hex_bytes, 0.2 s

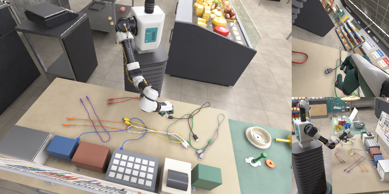R 193 828 588, 33 94 -3, 81 -27 52, 5, tips 18 33 106, 18 62 108, 6 43 74, -10 41 66, -22 39 59. Base. Camera 910, 5 75 66, 100 -7 0

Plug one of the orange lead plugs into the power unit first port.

7B57497E488278795DF13800800800800800800800800800800800800800800800800800800
